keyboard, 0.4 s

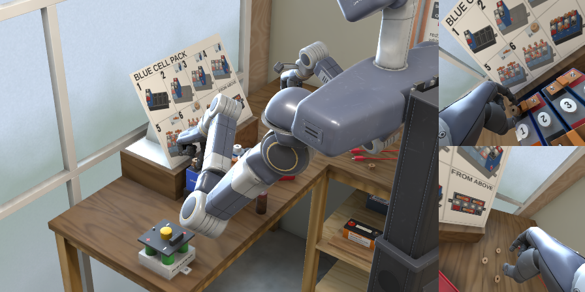R 237 913 1780, 0 100 1, -34 0 94, 16, tips 15 25 124, 16 69 125, 7 43 74, -10 40 66, -21 39 60. L -58 939 1456, 0 100 0, 80 0 -59, 8, tips 5 -30 124, 25 -62 125, 7 -45 70, -10 -42 62, -22 -41 56. Base. Camera 1085, 1 52 85, 100 -1 0

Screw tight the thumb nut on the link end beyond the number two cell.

L> x8 thumb 6 -12 -2 index -2 12 -2
